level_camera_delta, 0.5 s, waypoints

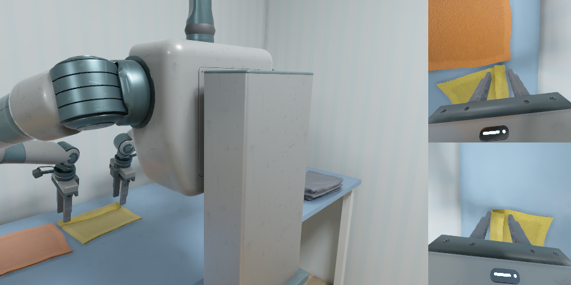R -397 510 1193, -20 96 21, 68 29 -68, 49. L -556 510 1035, -21 96 20, -67 -29 68, 49. Base. Camera 563, 0 22 98, 100 -1 0

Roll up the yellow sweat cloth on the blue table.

R489503509479500479503 L491503511479500479503 B500500500
